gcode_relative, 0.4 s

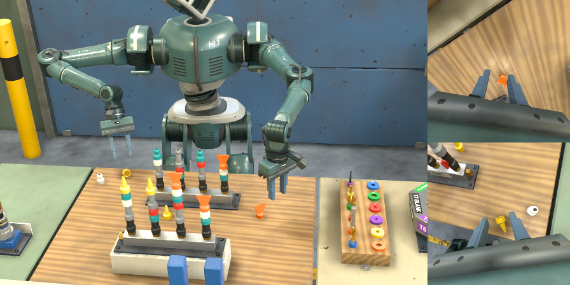R 373 -252 89, 50 17 -85, 31 -95 0, 42. L 628 266 105, 0 -1 -100, 67 -74 1, 36. Base. Camera 2140 229 1179, -86 -8 -51, -6 100 -6

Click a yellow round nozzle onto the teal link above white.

T1 G91 G1 X-5.3 Y2.8 Z-27.3 A1.1 B-2.7 C7.5 S42.2
